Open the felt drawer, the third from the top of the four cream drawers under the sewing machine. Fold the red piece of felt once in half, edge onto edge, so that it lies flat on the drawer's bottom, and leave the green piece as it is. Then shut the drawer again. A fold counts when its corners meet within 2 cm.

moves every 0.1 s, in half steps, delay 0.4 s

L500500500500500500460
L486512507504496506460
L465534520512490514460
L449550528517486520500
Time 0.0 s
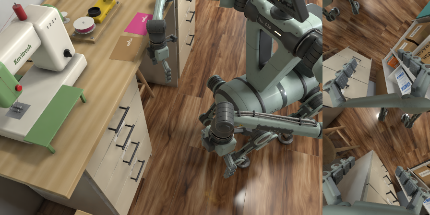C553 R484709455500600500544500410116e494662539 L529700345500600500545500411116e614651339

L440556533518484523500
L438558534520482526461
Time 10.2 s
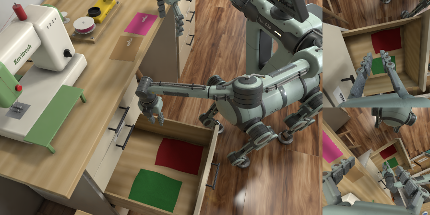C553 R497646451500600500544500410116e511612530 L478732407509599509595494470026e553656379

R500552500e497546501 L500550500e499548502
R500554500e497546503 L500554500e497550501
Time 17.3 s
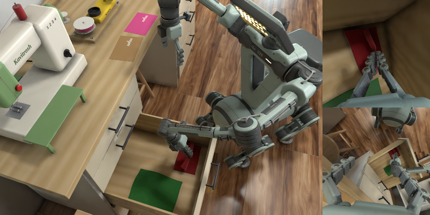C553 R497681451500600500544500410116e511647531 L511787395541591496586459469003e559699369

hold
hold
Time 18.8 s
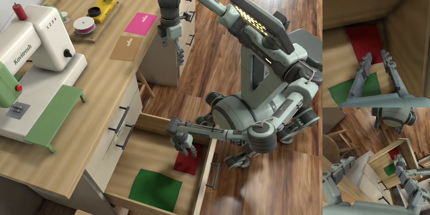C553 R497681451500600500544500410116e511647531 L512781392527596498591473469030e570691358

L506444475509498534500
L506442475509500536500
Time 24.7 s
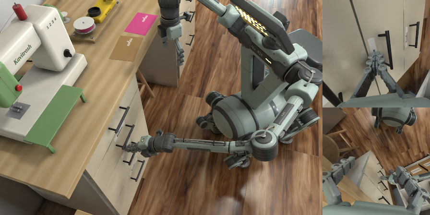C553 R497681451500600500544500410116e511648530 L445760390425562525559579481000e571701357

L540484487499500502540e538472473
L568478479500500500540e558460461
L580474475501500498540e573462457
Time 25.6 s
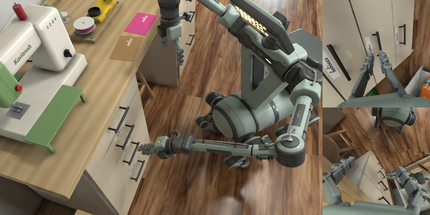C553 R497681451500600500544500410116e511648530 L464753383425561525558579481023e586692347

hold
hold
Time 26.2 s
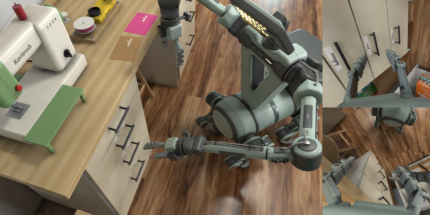C553 R497681451500600500544500410116e511648530 L472750381425561525558579481060e597689343

hold
hold
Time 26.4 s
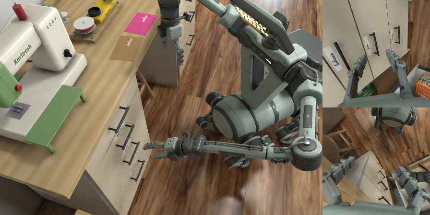C553 R497681451500600500544500410116e511648530 L472750381425561525558579481060e596690343

hold
hold
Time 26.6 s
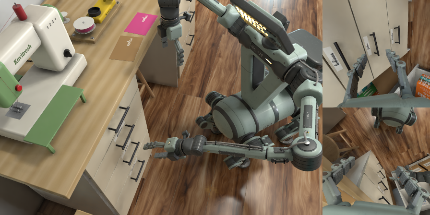C553 R497681451500600500544500410116e511648530 L472750381425561525558579481060e596690343

hold
hold
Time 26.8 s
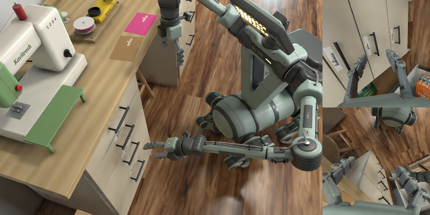C553 R497681451500600500544500410116e511648530 L472750381425561525558579481060e596690343

done
